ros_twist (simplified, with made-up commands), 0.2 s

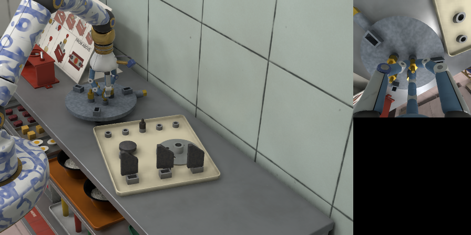R 560 162 81, 0 0 -100, -99 -11 0, 12, tips 0 -13 146, 14 8 146, -12 7 146. Base. Camera -468 -1195 1040, 60 60 -53, 72 -69 4

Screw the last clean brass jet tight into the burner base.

twist: {linear: {x: 0.001, y: 0.003, z: -0.025}, angular: {x: 0.00, y: 0.00, z: 0.00}}
gripper: {position: 0.000}
thumb: {thumb_x: 0.000, thumb_y: 0.000, thumb_z: 0.000}
index: {index_x: 0.000, index_y: 0.000, index_z: 0.000}
middle: {middle_x: 0.000, middle_y: 0.000, middle_z: 0.000}
cmd_vel: {linear: {x: 0.000, y: 0.000}, angular: {z: 0.00}}
